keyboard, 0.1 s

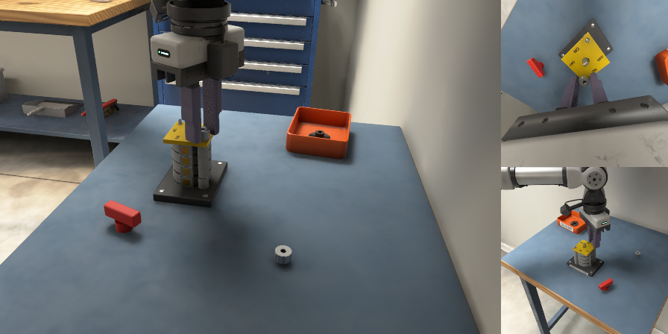R -54 222 488, 0 100 0, 60 0 80, 23. Camera 322, 2 49 87, 100 -3 0

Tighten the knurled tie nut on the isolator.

> q12
